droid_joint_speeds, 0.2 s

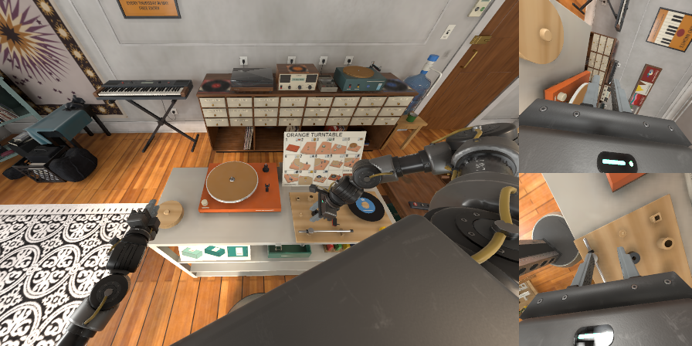R joints 71 74 -117 119 -32 -18 -115, 352 -385 118, 19 27 -94, 82 -57 0, 42. L joints 12 32 -42 106 15 -29 -59, 600 199 206, 93 -27 -25, 24 -7 97, 22. Torso joints 897. Base. Head -24 49. Camera 122 -32 790, 60 -27 -75, -41 -91 0

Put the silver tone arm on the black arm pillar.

[-0.13, 0.15, -0.21, 0.06, 0.19, 0.10, -0.84, 0.62, 0.00, 0.00, 0.00, -0.01, 0.00, 0.01, 0.00, 0.80, 0.001, 0.000, 0.000, 0.00, 0.00, 0.00]
